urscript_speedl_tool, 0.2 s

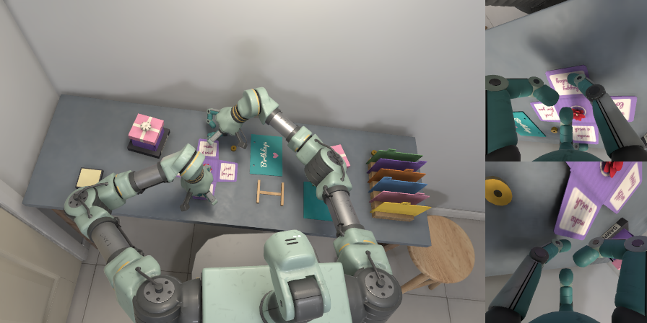R 7 1091 625, -54 84 -2, -84 -54 -3, 10, tips 0 0 146, 17 9 108, -17 10 108. L -10 1105 424, 18 98 3, -96 18 -20, 16, tips 0 11 152, 16 -10 108, -17 -9 108. Base. Camera 1929, 10 90 44, 99 -11 0

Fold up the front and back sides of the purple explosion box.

speedl(in_tool([-0.004, -0.003, 0.003, -0.04, 0.01, 0.00]), a=5) # right
rq_move(237) # right
set_thumb([0.000, 0.000, 0.000]) # right
set_index([0.000, 0.000, 0.000]) # right
set_middle([0.000, 0.000, 0.000]) # right
speedl(in_tool([0.078, 0.013, -0.021, 1.07, 0.02, 0.04]), a=5) # left
rq_move(224) # left
set_thumb([0.000, -0.022, -0.011]) # left
set_index([0.000, 0.000, 0.000]) # left
set_middle([0.000, 0.000, 0.000]) # left
set_base([0.000, 0.000, 0.00])
